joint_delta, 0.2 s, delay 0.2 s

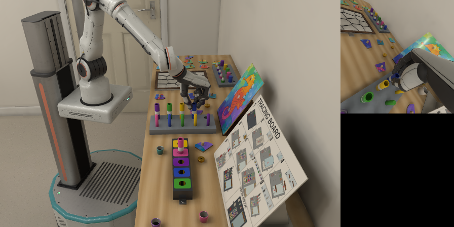R joints 23 13 110 32 62 -115, 589 -68 98, 3 3 -100, 68 73 5, 11, tips 22 49 176, 34 81 178, 9 82 178, -14 57 91, -30 57 81. Torso joints 435. Base. Camera 833 -1225 766, -25 82 -52, 96 28 -2

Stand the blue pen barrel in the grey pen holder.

R502476475461542529489t503526491i497488496m499488495r500501494l500502495 B500500500
